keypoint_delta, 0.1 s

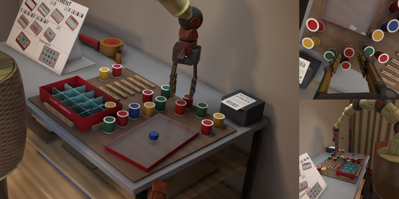R 172 814 1540, 0 100 0, -96 0 27, 53. Base. Camera 913, 3 49 87, 100 -7 0

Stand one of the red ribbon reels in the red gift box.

R501501500499500499499500499 B500500500
